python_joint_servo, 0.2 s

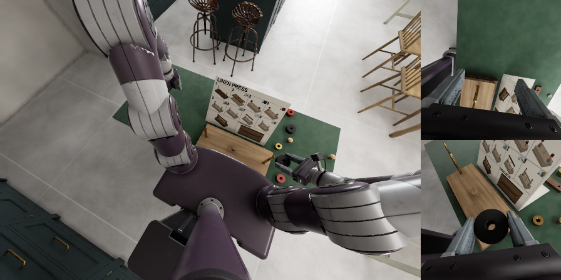R joints 51 7 43 127 61 49 3, 261 -201 242, 30 68 -67, 91 -41 -1, 58. L joints 39 9 12 120 0 39 -128, 305 383 310, 0 0 -100, 100 1 0, 92. Torso joints 807. Base. Camera -9 25 856, 32 16 -93, 45 -89 0
right.servo_j([0.886, 0.123, 0.759, 2.218, 1.071, 0.852, 0.056])
right.gripper.move(0.058)
left.servo_j([0.672, 0.154, 0.217, 2.090, 0.001, 0.674, -2.230])
left.gripper.move(0.092)
torso.move(0.807)
base.move(0.000, 0.000, 0.000)

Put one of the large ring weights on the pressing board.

right.servo_j([0.786, 0.095, 0.786, 2.229, 1.180, 0.848, 0.045])
right.gripper.move(0.048)
left.servo_j([0.673, 0.155, 0.218, 2.090, 0.002, 0.674, -2.231])
